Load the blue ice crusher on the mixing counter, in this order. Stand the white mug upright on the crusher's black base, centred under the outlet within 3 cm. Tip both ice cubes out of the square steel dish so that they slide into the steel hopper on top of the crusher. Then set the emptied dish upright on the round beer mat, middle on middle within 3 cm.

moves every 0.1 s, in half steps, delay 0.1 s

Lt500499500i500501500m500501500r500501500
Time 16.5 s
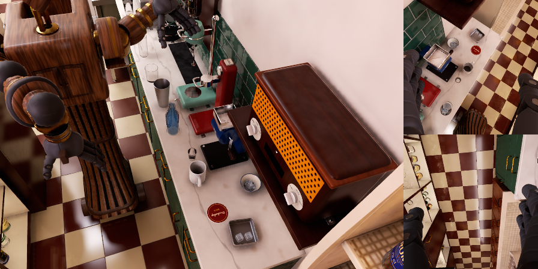C550 R421683369500600500595500532126t500425645i523574647m500574647r477574647e365654428 L487652487546573450434491426126t500576645i523426647m500426647r477426647e480656585

L506500485498506499500t500495500i500505500m500505500r500505500
L517504464494516499500
L521506446491524500500t500495500i500505500m500505500r500505500
L523504433488526501500t500496500i500504500m500504500r500504500
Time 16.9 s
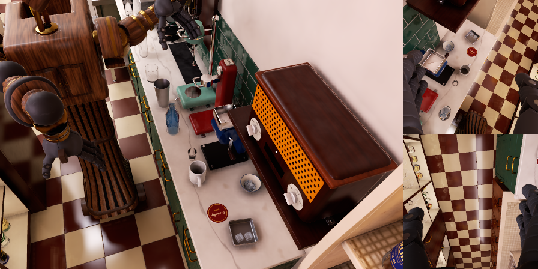C550 R420683369500600500595500532126t500425645i523574647m500574647r477574647e365654427 L489652481542571444427489432123t500571645i523431647m500431647r477431647e486661580

L522502428487528500500t500498501i500501500m500501500r500501500
L512498421485530499500t500501500
L506496420484528496500t500498500i500501500m500501500r500501500e551566398
Re498492504 L498494438486520497500t500491502i500505501m500505501r500505501e545570383
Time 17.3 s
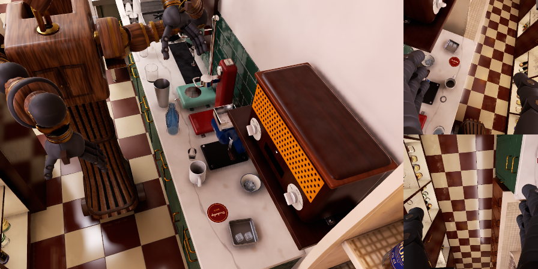C550 R421683369500600500595500532126t500425645i523574647m500574647r477574647e366655427 L493653464528565429414483451119t500570646i523433647m500433647r477433647e502676560

L494494454489514499500t500499500i500499500m500499500r500499500
L498494461492512498500t500495501i500502501m500502501r500502501
Re499494502 L499494463492512498500t500503498i500499499m500499499r500499499
L495492457490512497500
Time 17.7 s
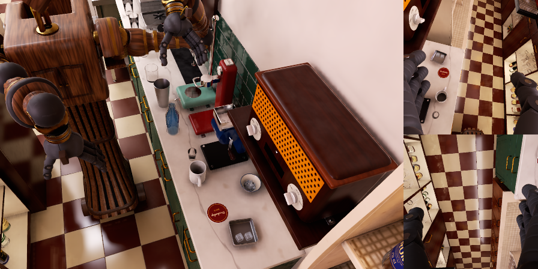C550 R421683369500600500595500532126t500425645i523574647m500574647r477574647e366655427 L492652453519559421409481463113t500565646i523434647m500434647r477434647e509687540

L490488436487518495500
L485486411482524495500
L481486398480524494500t500501500
L477486396480524492500
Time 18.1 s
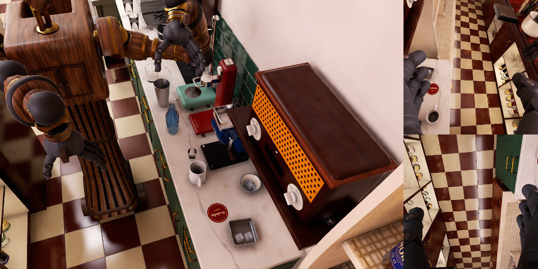C550 R421683369500600500595500532126t500425645i523574647m500574647r477574647e365654428 L490649437508549413404480480115t500568645i523434646m500434646r477434646e509696520

L471490399478522491500
L469496403476520490500
R497496505 L467506406474520489500
L467516406473518491500
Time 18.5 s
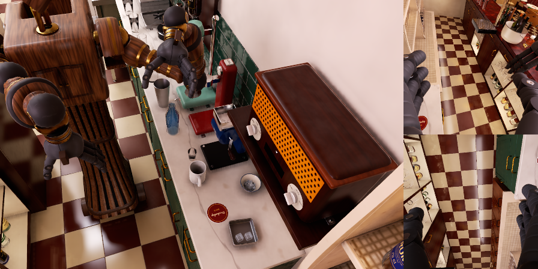C550 R421683369500600500595500532126t500425645i523574647m500574647r477574647e366654427 L483647414495533406401486500116t500568645i523434646m500434646r477434646e502707495

L469530407475514492500
L467544411474514493500
L464556418473512495500
L463566427472510497500
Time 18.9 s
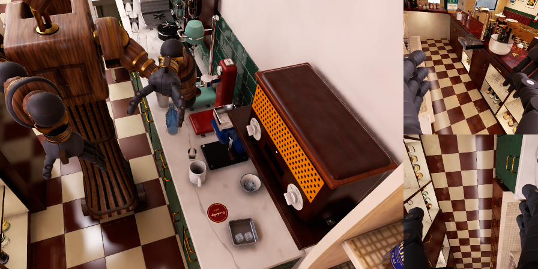C550 R421683369500600500595500532126t500425645i523574647m500574647r477574647e365654427 L475655393485515402401493514116t500568645i523434646m500434646r477434646e492722484

L466576440471506499500
L467584451472504501500
L469590464471502503500
L474596475472496506500
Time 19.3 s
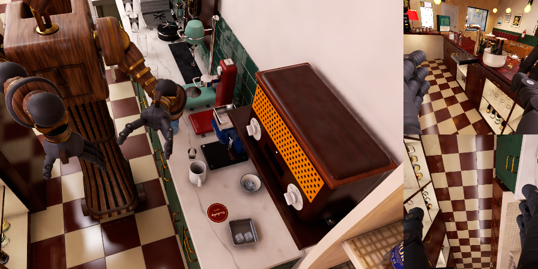C550 R421683369500600500595500532126t500425645i523574647m500574647r477574647e365654427 L468672380481494402402497520116t500568645i523434646m500434646r477434646e478743485

L482600491472492506500
L489598503473488509500
L502598517475482509500
L512596529478478509500
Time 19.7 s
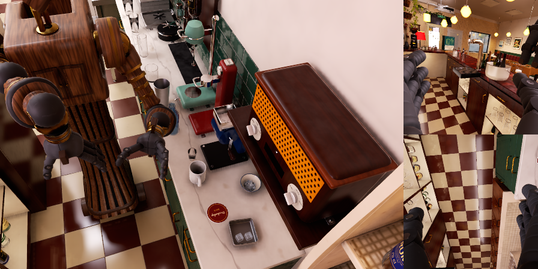C550 R421683369500600500595500532126t500425645i523574647m500574647r477574647e366655427 L465694379489474404401495513116t500568645i523434646m500434646r477434646e461763497

L521594538481474510500
L527590543484472510500
L532586548489470508500
L535582550491468509500
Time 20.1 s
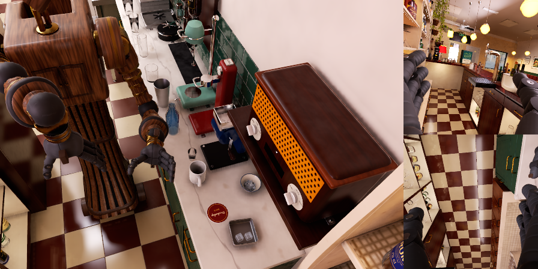C550 R421683369500600500595500532126t500425645i523574647m500574647r477574647e366655427 L471715387511461408401488494116t500568645i523434646m500434646r477434646e447773514

L536578552494468508500
L537578555497468505500
L540576557502466505500
L541574560503466506500
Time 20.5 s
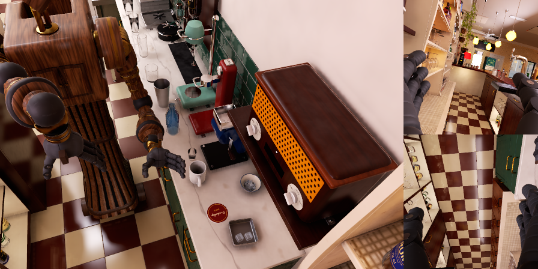C550 R421683369500600500595500532126t500425645i523574647m500574647r477574647e366655427 L479733400534459415406483470116t500568645i523434646m500434646r477434646e438776528

Re498492504 L538574560506466505500
L538572562507468504500
L537570564509468505500
L537568564509468505500
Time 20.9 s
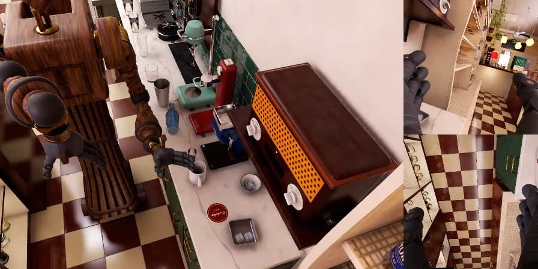C550 R421683369500600500595500532126t500425645i523574647m500574647r477574647e365654428 L489750414556465425417482447116t500568645i523434646m500434646r477434646e433776538

L536568566512468504500
L534566569514468503500
L531564570516468504500
L529564574516468504500
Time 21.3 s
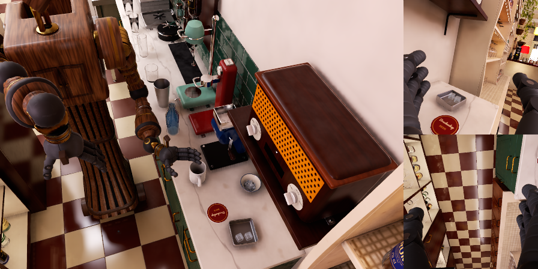C550 R421683369500600500595500533126t500425645i523574647m500574647r477574647e365654427 L498765429573473438433487427116t500568645i523434646m500434646r477434646e430775547

L528562576518468505500
R497498501 L524558571519472503500
L519548555517478502500
Re501504498 L514534539512482502500
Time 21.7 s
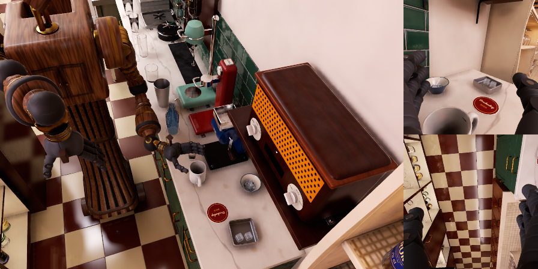C550 R421683369500600500595500532126t500425645i523574647m500574647r477574647e365653428 L504779446586483452451497413116t500568645i523434646m500434646r477434646e429773553

L508516520
R500500500
Re499494502
Re500498500 L500498504
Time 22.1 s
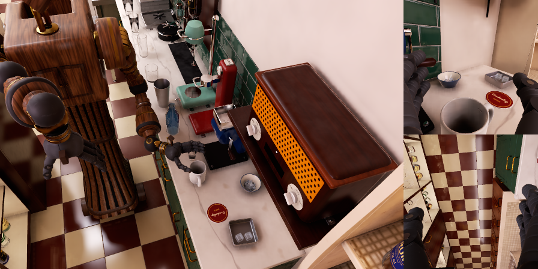C550 R421683369500600500595500532126t500425645i523574647m500574647r477574647e365654428 L506783449589485457456500410116t500568645i523434646m500434646r477434646e429773555

hold
L500500500
hold
hold
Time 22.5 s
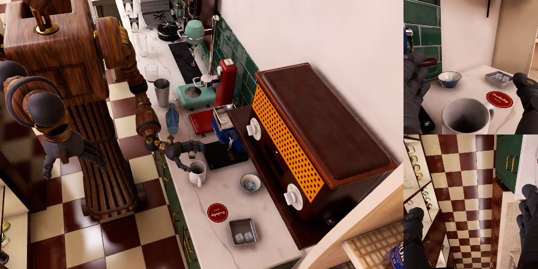C550 R421683369500600500595500532126t500425645i523574647m500574647r477574647e365654428 L506783450589485457456500410116t500568645i523434646m500434646r477434646e429773555

L501522498501500503500t500494500i500506500m500506500r500506500
L504544497502500505500
L505558498503500508500
L508564497504500509500t500497500m500503500r500503500
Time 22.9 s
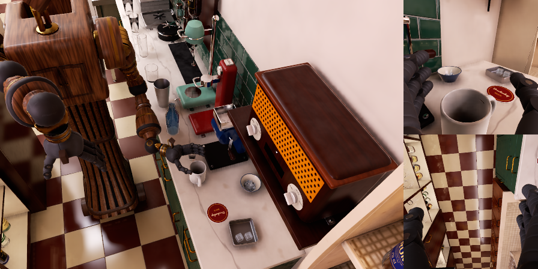C550 R421683369500600500595500532126t500425645i523574647m500574647r477574647e365654428 L506789449589488457456500410106t500563645i523439646m500439646r477439646e429773553

L508568497504500509500i500501500
L507566499504500509500t500501500i500502500m500502500r500502500
R498498504 L504554500t500496501i500504501m500504501r500504501
R499500502 L504544500503500504500t500499499i500501500m500500501r500500501
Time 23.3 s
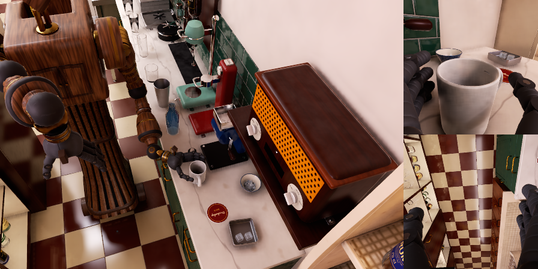C550 R421683369500600500595500532126t500425645i523574647m500574647r477574647e365654428 L508804448590495456456500410103t500562645i523441646m500441646r477441646e429775549

Re501504498 L505536498t500499500m500499500r500499500
R502500501 L503528499
L500516500i500499500
L500504500
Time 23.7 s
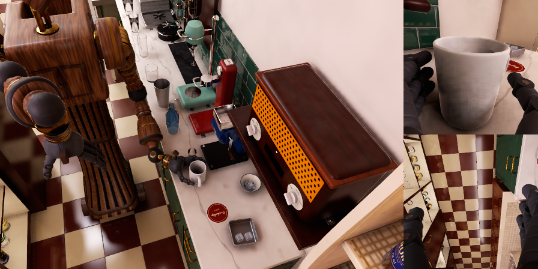C550 R421683369500600500595500533126t500425645i523574647m500574647r477574647e365654428 L509812448590496456456500410102t500561645i523442646m500441647r477441647e429776546

hold
R497498501 Lt500495500i500505500m500504500r500504500
Lt500487500i500512500m500512500r500512500
Li500512500m500512500r500512500
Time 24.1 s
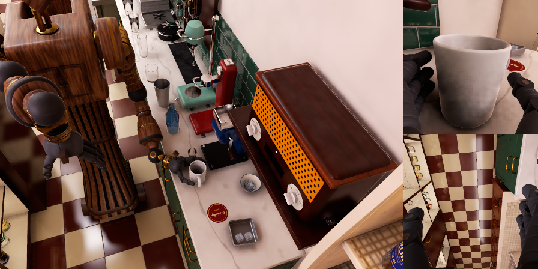C550 R421683369500600500595500532126t500425645i523574647m500574647r477574647e365654428 L509812448590496456456500410099t500560645i523443646m500443646r477443646e429776545

Li500512500m500512500r500512500
R500500500 Lt500495500i500512500m500512500r500512500
Lt500496500i500501500m500512500r500512500
Lt500494500i500498500m500499500r500512500
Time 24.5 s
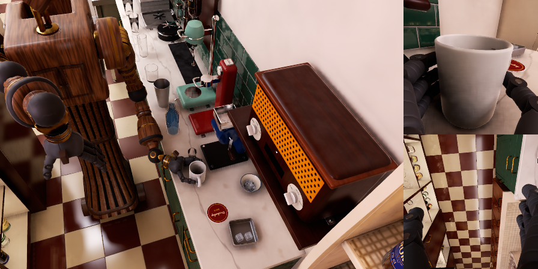C550 R421683369500600500595500532126t500425645i523574647m500574647r477574647e365654428 L509812448590496456456500410075t500550645i523456647m500457647r477457647e429776545

Lt500503500i500501500m500499500r500499500
Lt500493500i500507500m500504500r500502500
Lt500483499i500513499m500511499r500507499
L500496500t500475498i500514499m500514499r500512499
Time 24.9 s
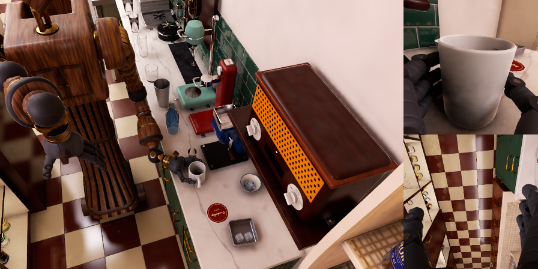C550 R421683369500600500595500532126t500425645i523574647m500574647r477574647e365654428 L509812448590496456456500410073t500549645i523458647m500458647r477459647e429776545

R499498502 L499482502
L499466502t500474496i500515498m500515498r500515498
R496498503e498488504 L500462500
R497500501 L498466499m500515498r500515498
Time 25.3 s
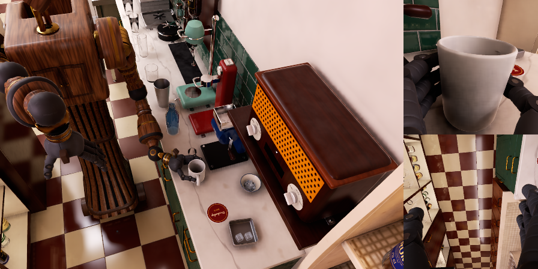C550 R421683369500600500595500533126t500425645i523574647m500574647r477574647e366655427 L509807449590496456456500410069t500547645i523460646m500460647r477460647e429775547

R498498499 L499478497i500515498r500516498
hold
L500496500
R499500502 Lt500480498m500515498
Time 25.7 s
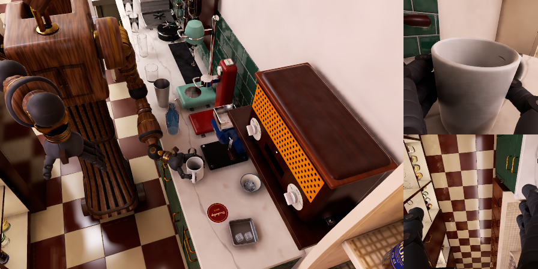C550 R421683369500600500595500532126t500425645i523574647m500574647r477574647e365653428 L509804448590496456456500410064t500543644i523461646m500461647r477462647e429775549

hold
R499498502 L498498504
hold
hold
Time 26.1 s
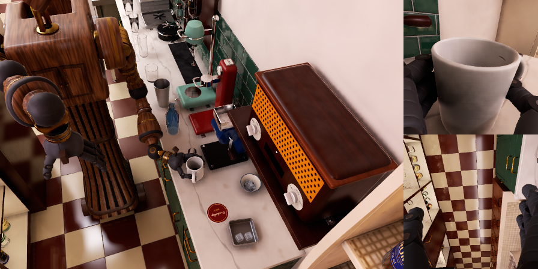C550 R421683369500600500595500532126t500425645i523574647m500574647r477574647e365653428 L509804448590496456456500410064t500543644i523461646m500462647r477462647e429775549

L510498503499488502500
L519496507499476502500
L524494510499470502500
R499498502 L527498509501466503500
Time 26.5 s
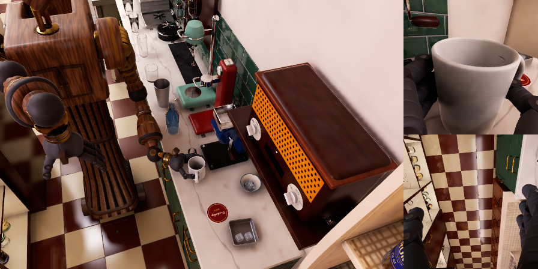C550 R421683369500600500595500532126t500425645i523574647m500574647r477574647e365654428 L512804449594497467467500406064t500544644i523461646m500462647r477462647e429776545

R500500500 L529500508501464503500
Re499494502 L531500509501464503500
L531498509501464503500
L528496510498464504500
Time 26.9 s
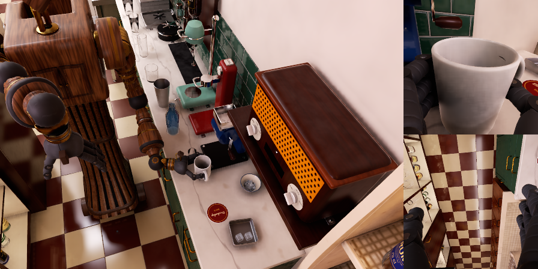C550 R421683369500600500595500532126t500425645i523574647m500574647r477574647e365654428 L519804452600498493493500400064t500544644i523461646m500462647r477462647e431777533

L526496511498464504500
L526496511501464503500
Re501506498 L524498515501466503500
L523500521499466502500
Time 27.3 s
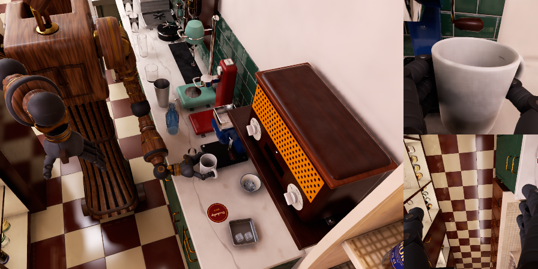C550 R421683369500600500595500533126t500425645i523574647m500574647r477574647e365652428 L525804455598500521521500402064t500544644i523461646m500462647r477462647e436776519

R500500500 L517500532499464502500
L512500538500464500500
L510502541500464500500
R497498505e498480508 L511500544500464500500
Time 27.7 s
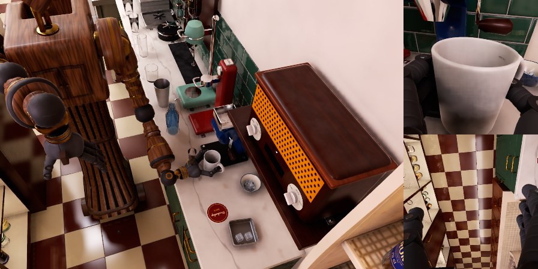C550 R421683369500600500595500533126t500425645i523574647m500574647r477574647e365654427 L529805463588501547547500412064t500544644i523461646m500462647r477462647e442774509

Re499492502 L513498545499464502500
L514500543499466502500
L518500543500472500500
L522500545500476500500
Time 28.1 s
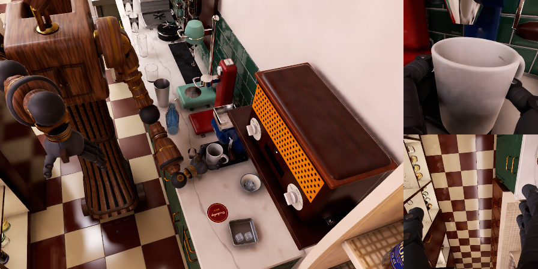C550 R421683369500600500595500532126t500425645i523574647m500574647r477574647e365654428 L532805473573501568568500427064t500544644i523461646m500462647r477462647e450769502

L525500551500478500500
L523500555498480499500
L517502549497482501500
R499496506 L516504540499486502500
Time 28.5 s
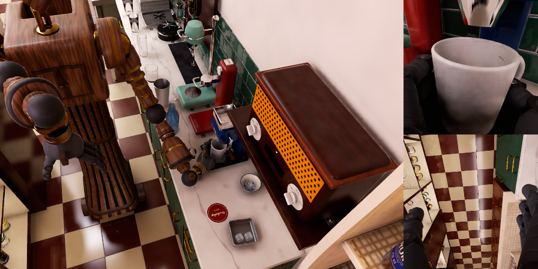C550 R421683369500600500595500532126t500425645i523574647m500574647r477574647e365654428 L537806484561501579579500439064t500544644i523461646m500462647r477462647e457766501

L509510522500492500500
L504512509
L500508500
L500506500499500502500
